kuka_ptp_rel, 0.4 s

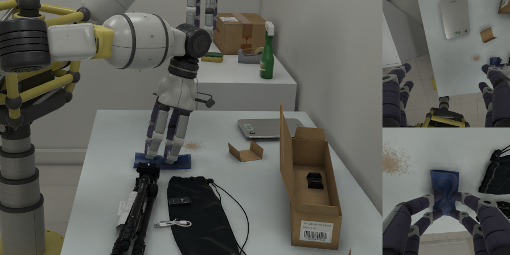R joints 118 24 -107 87 -65 100 -61, 690 -211 37, -17 -21 -96, 51 -85 9, 25, tips 29 -25 233, 29 25 234, -29 22 234, -29 -24 234. L joints 146 24 -115 83 -44 97 -21, 648 188 323, 0 0 -100, 30 -95 0, 202, tips 29 117 235, 29 -117 235, -29 -117 235, -29 117 235. Torso joints 334. Camera 1399 -1693 724, -36 87 -35, 92 39 3

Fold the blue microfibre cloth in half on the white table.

R: PTP_REL {A1 -0.28, A2 0.53, A3 0.13, A4 -0.49, A5 0.12, A6 0.11, A7 -0.87}
R: GRIP(50.7)
R: SET_thumb({thumb_x -0.1, thumb_y -11.6, thumb_z 0.3})
R: SET_index({index_x 0.0, index_y 11.0, index_z 0.6})
R: SET_middle({middle_x 0.0, middle_y 13.5, middle_z 0.3})
R: SET_ring({ring_x 0.0, ring_y -12.7, ring_z 0.6})
